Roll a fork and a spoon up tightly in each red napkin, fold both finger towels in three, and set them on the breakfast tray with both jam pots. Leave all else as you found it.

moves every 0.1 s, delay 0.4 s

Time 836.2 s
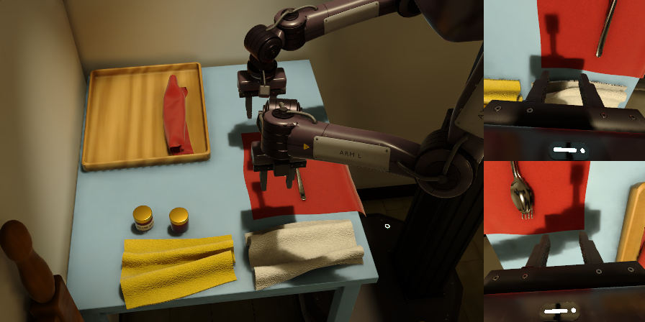C549 R512739496500600500401500488045e596669525 L520739439500600500599500512046e583665393

R496528499 L493528500500500500500
R497528500 L494528500
R499524500 L496524500
R501520500 L499520500
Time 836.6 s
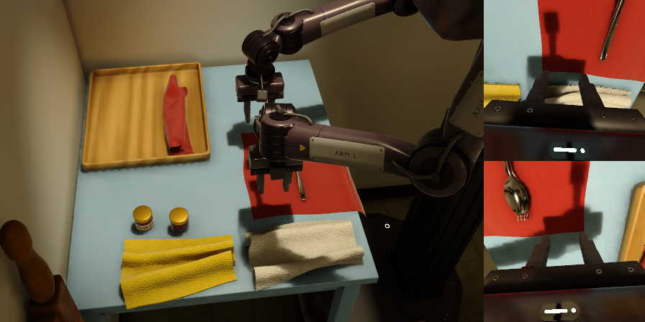C549 R511744496500600500401500488045e594669526 L518744439500600500599500512046e581665392

R502517500 L502516500
R501511499 L502511500
R501507499 L501507500
L501503500
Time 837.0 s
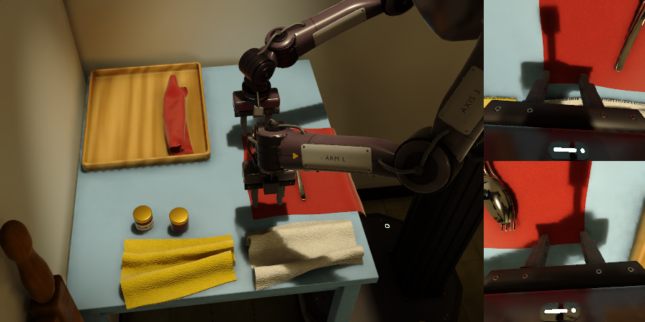C549 R510756496501600500401501488048e589669527 L515756439501600500599499512046e576663392

R501502501500500500497
L501502499
hold
R501502501500500500508
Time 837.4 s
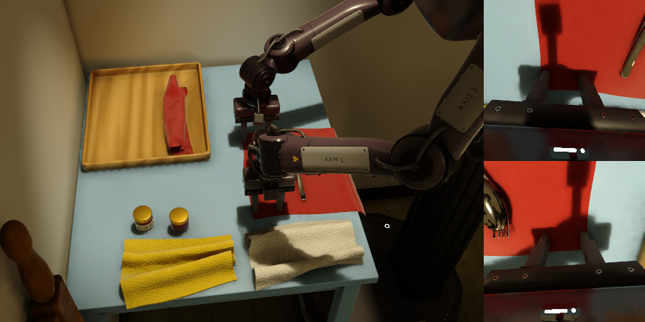C549 R510760496500600500401500488048e587669527 L515760439500600500599500512046e575662393

hold
hold
hold
hold
hold
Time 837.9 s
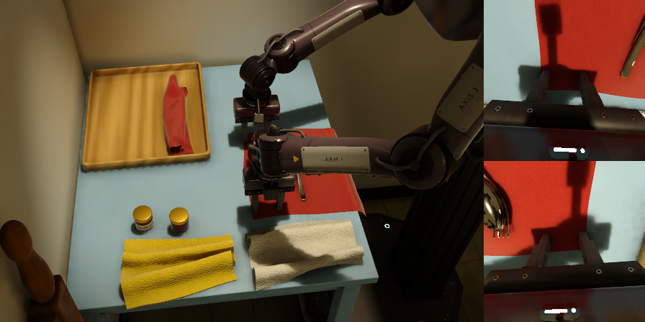C549 R510760496500600500401500488046e586669527 L515760439500600500599500512046e574662393

hold
R504502501500500500497 L504502500500500500497
R506502501 L506502500
R507502501 L507502500
R508502501 L508502500
R508502501500500500497 L508502500500500500497
R508502502 L508502500
R507502501500500500497 L507502500500500500497
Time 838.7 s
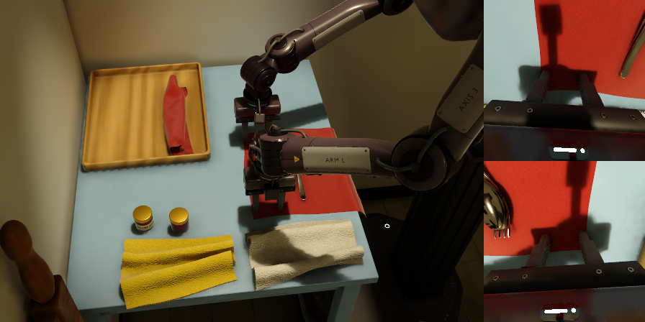C549 R510760496500600500401500488046e587669527 L516760439500600500599500512046e575663393

R506502501 L507502500
R505502501500500500497 L506502499500500499497
L504502499
R503502500500500499497 L502502499499500500497
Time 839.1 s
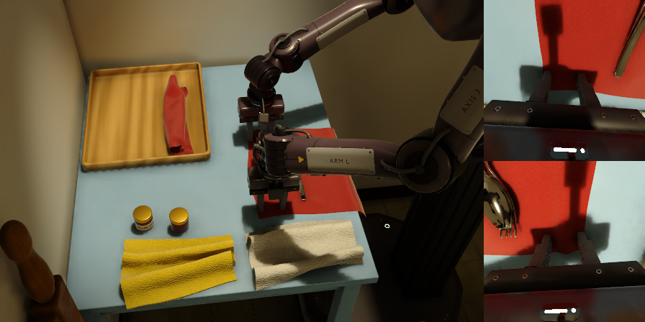C549 R513760496500600500401500488037e589669528 L518760440500600500599500512037e577663392

hold
R502502500500500500497 L503502499500500500497
hold
R502502501500500500497 L502502499500500500497
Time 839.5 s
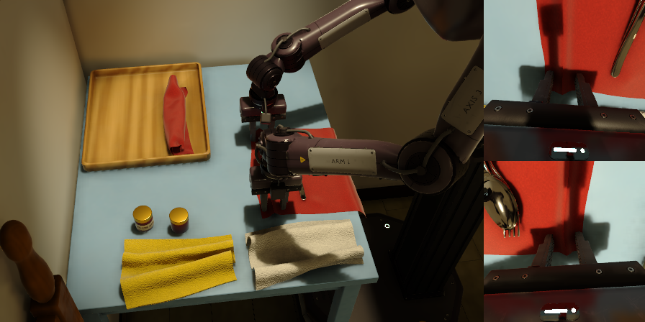C549 R514760496500600500401500488031e590669528 L519760440500600500599500512031e577663392

hold
R502502500500500500497 L502502499500500500497
hold
R501502500500500500497 L502502499500500500497
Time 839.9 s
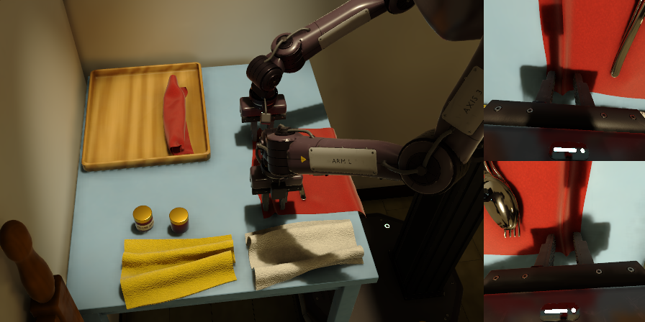C549 R514760496500600500401500488025e590669528 L519760440500600500599500511025e577663392

hold
R502502500500500500497 L501502499500499499497
hold
R501502501499500500497 L502502499500500500497
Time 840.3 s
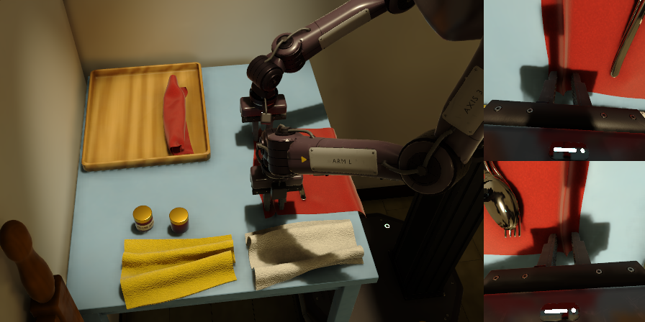C549 R514760496500600500401500488022e590669528 L519760440500600500599500511022e578663392

hold
R502502500500500500497 L502502499499500500497
hold
R501502500500500500497 L502502499500500500497
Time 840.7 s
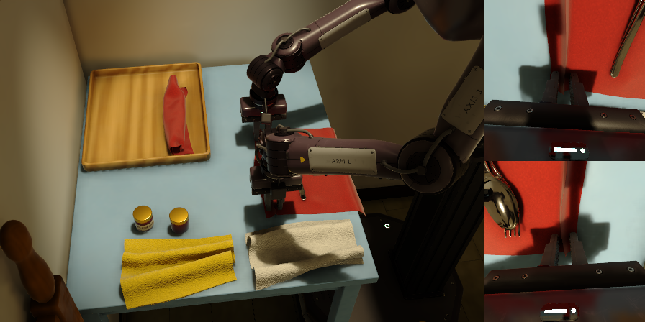C549 R514760496500600500401500488014e590669528 L519760440500600500599500512014e577663392

hold
R502502500500500500497 L502502499500500500497
hold
hold
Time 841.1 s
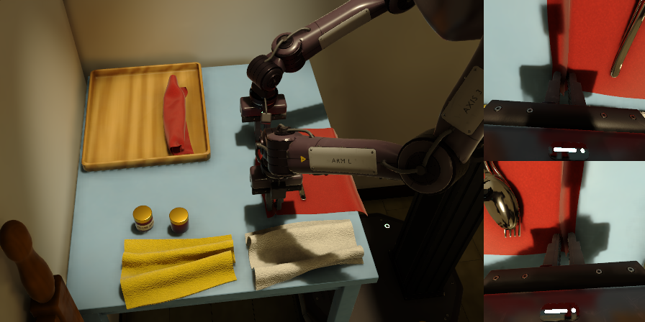C549 R514760496500600500401500488006e590669528 L519760440500600500599500512006e577663392

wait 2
R503499500500500501506 L503498499500500501500
R504495500500500502500 L505494499500500503500
R505489501499500505500 L506489500499500505500
R508486501499500508500 L508486500499500508500
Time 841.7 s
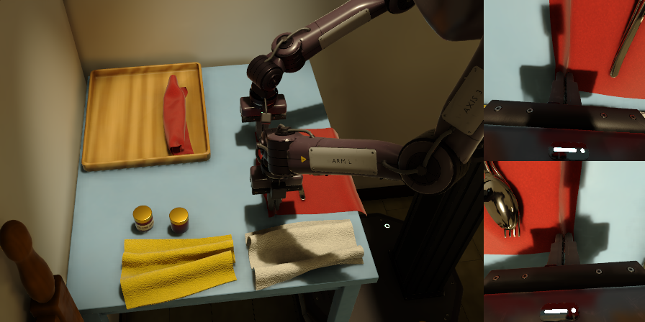C549 R514760496499600500401499488002e590669528 L519760440500600500599500512002e577663392

R510486501499500510500 L511486500499500511500
R510486501499500512500 L513487501498500512500
R511489501498500514500e521490526 L513490501498500513500
R512492501498500514500 L513493502498500514500
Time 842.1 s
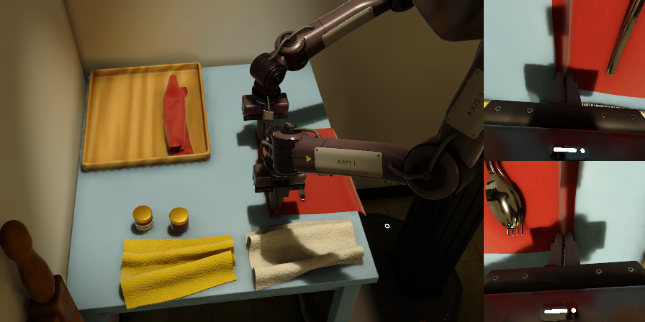C549 R514759496497600500401497488002e594668531 L520758440497600500599503512002e580663388

R513495501498500514500 L515496502499500515500
R513496501498500515500 L516498501499500515500
R515498501498500514500 L516499501498500515500
R516499501499500512500 L516499501498500514500
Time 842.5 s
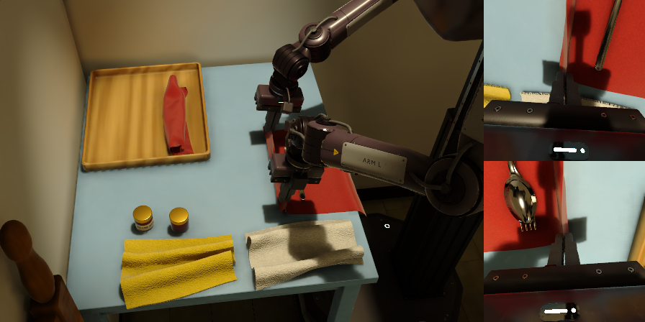C549 R518752497481598498403481488002e603665541 L525752440481598497597520511002e585660377

R516501502500500509500 L516501500499500512500
R516503501500500507500 L516505500499500510500
R515506501499500505500 L516507501499500508500
R514508501 L514508501499500507500
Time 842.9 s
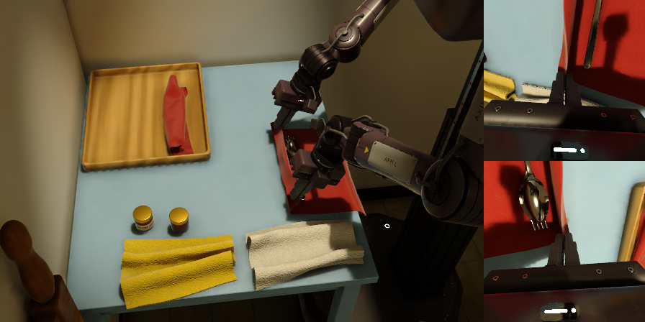C549 R525750497458591494410458490002e609659552 L532751441457590495590543510002e580655370

R511507501500500501500 L510507501499499506500
R508506501 L507506501499499504500
R505503501500501501500 L505503500500500502500
R503501500
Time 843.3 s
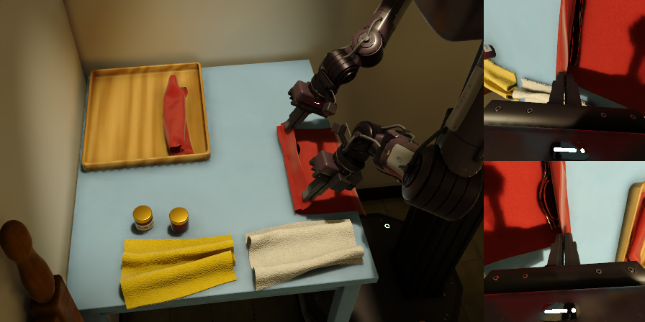C549 R531752498449586493415448490002e613657554 L539753441444583494582556509002e573655375

R501500499500500500500
hold
hold
hold
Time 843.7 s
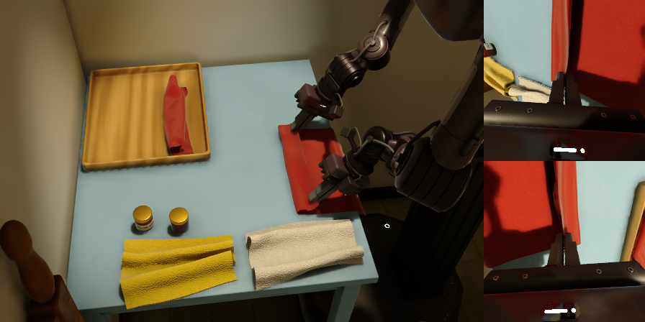C549 R535754498447585494416447490002e614656554 L542755442439579493578561509002e573657380

hold
R502500500 L502500500
R503500500 L504500500
R504501500 L505501500
R503501501 L506501501
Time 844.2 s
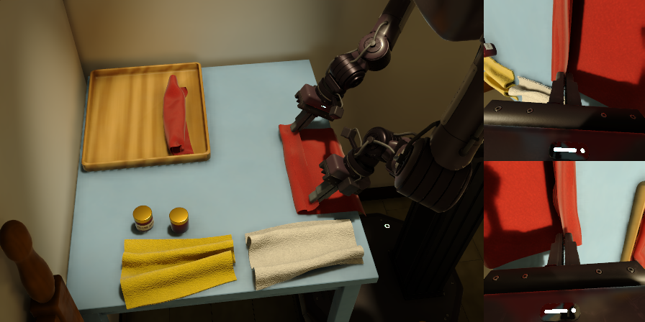C549 R535754498447585494416447490002e614656554 L542755442439579493578561509002e572657380

R503501501 L506500501
L505500500
R502500500
hold
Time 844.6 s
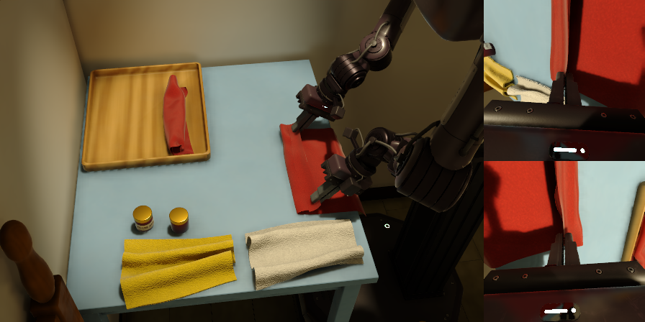C549 R536755498447585493416447490002e615656554 L543756442439579493578561509002e573657380

hold
hold
hold
hold
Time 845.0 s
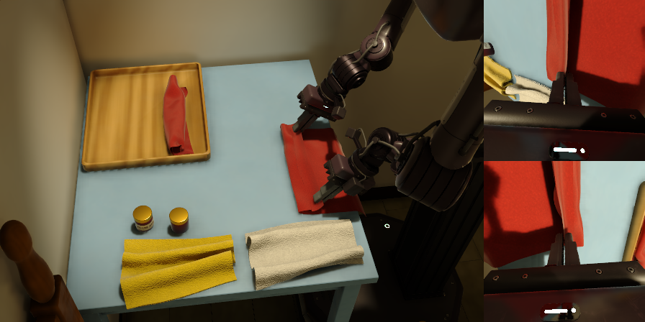C549 R536755498447585493416447490002e615656554 L545756442439579493578561509002e573658380

R501500500
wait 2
R501499500500500500516 L501500500500500500516
hold
R501500500
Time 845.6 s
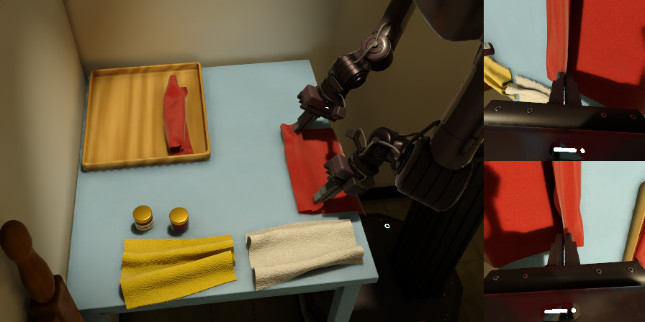C549 R536755498447585493416447490002e615656554 L545756442439579493578561509002e573658380

hold
L501499500
hold
hold
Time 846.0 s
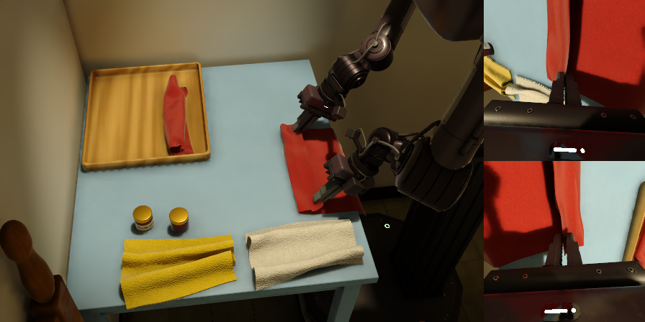C549 R536755498448585493416447490007e615656554 L545756442439579493578561509002e573658380

hold
hold
hold
hold
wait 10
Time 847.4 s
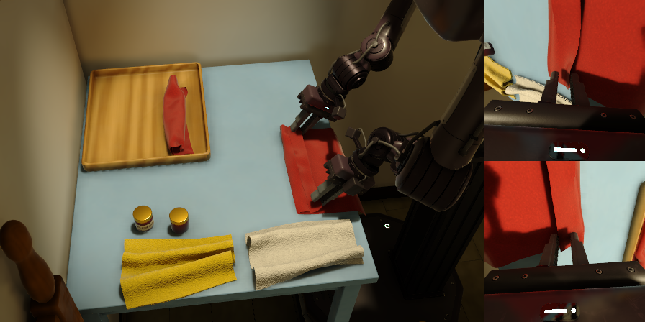C549 R536755498448585493416447490018e615656554 L545756442439579493578561509018e573658380

hold
hold
hold
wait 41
Le507503500
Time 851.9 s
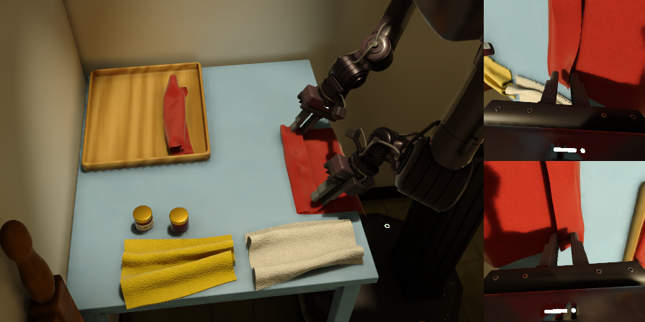C549 R536755498448585493416447490018e615656554 L545756442439579493578561509018e573658380

Le519506498
Le526508497
Le528508498
Le529508499
Le529507501
Le529506502
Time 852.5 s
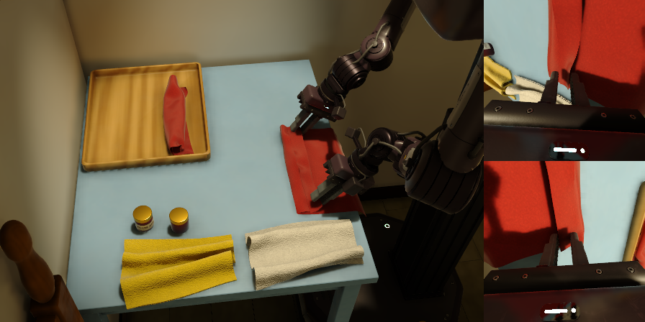C549 R536755498448585493416447490018e615656554 L544756442439579493579561509018e577659380

Le529505504
Le527505505
hold
hold
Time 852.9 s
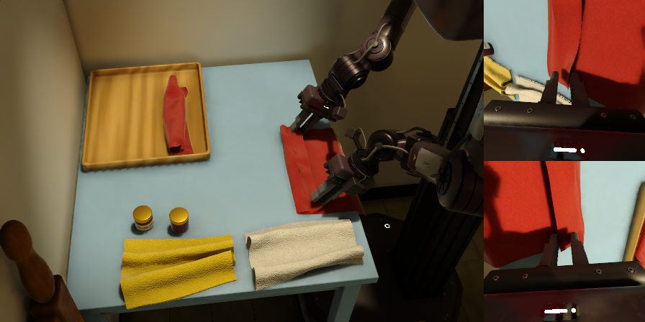C549 R536755498448585493416447490018e615656554 L545756442439579493579561509018e589662379

hold
hold
R504493500 L503494500
R507486500500500501500 L507488501
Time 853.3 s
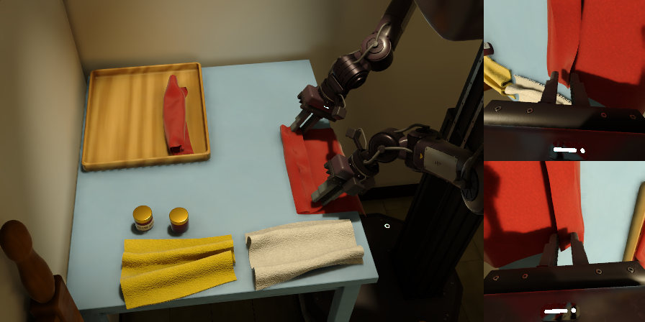C549 R536755498448585493416447490018e615656554 L545756442439579493579561509018e600664380

R512483501 L512485501
R516483501500500502505 L516484501499500500504
R520487501 L519487502
R523493500500500502516 L522491503500500501517
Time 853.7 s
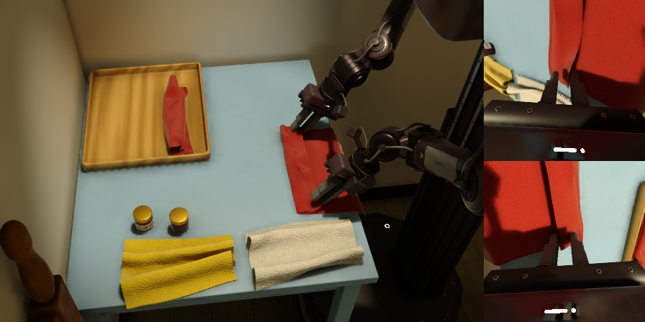C549 R537753498447585493416447490018e615656554 L545754442439579493578561509018e600664380

R526497499500500502500 L525493504
R529498498500500502524 L525495504500500502522
R529499498500500502500 L525498504
R527501498500500503506 L524500503500500502505e518502508
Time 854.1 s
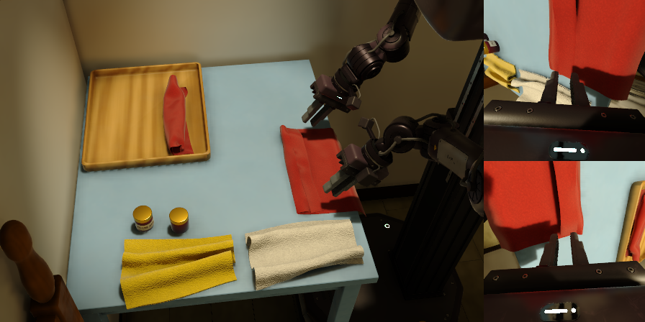C549 R545747499446584493417445490018e619651558 L552748443439579493579561509018e601663379

R524505498499500504500 L523505503499500502500e523501510
R522509497499500504500 L520509503499500502500e522501512
R517511498500500504500 L511506502e513500507
R512510499500500503500 L504502500
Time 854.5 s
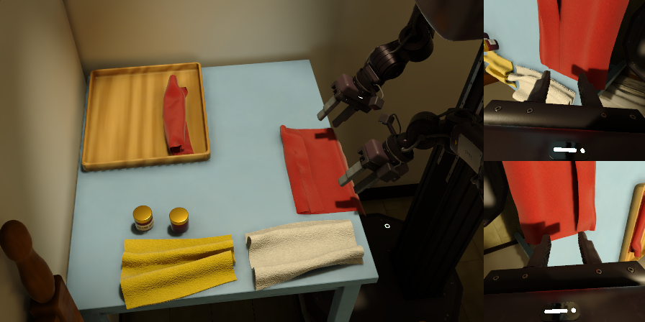C549 R557747498443582493419443490048e625648558 L563746445438578493577563509048e606664380

R506506499
R501502499500500501503 L499500499500500500503
hold
hold
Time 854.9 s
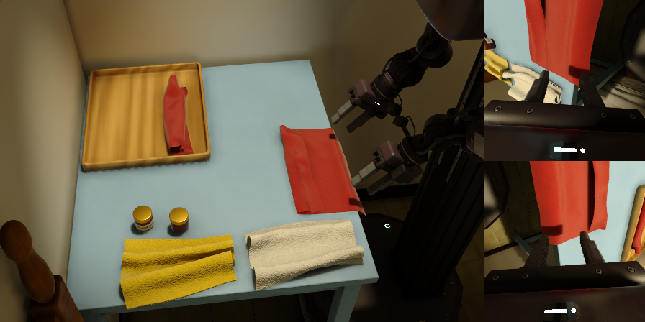C549 R565750498438578493422438491048e628647556 L570749446436576492576565508048e615664384

hold
L500500500
hold
hold
